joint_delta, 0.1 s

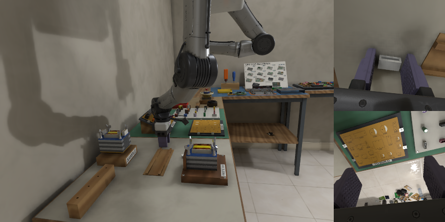R joints -42 9 1 139 7 -97 6, 143 -260 253, 0 0 -100, 1 -100 0, 94. L joints -2 9 -51 76 5 -68 55, 240 55 14, 0 0 -100, -10 99 0, 40. Torso joints 656. Base. Camera -59 857 379, 32 -92 -25, -95 -31 -7

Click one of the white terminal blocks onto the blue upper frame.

R501500500500500500500500 L503503506523523463488504 B500500500
